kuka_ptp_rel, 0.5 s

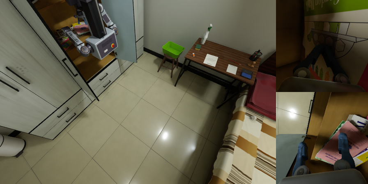R joints 158 0 51 71 71 -77 33, 364 -50 1171, 3 16 -99, 84 54 11, 72. L joints 128 -5 -8 69 -6 -7 97, 650 220 996, 78 0 -63, -63 0 -78, 0. Torso joints 416. Base. Camera -1050 682 1872, 35 -41 -85, -80 -60 -4

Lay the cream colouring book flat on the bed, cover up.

L: GRIP(0.5)
SET_base({forward -84.8, left 0.0, turn_left -0.01})
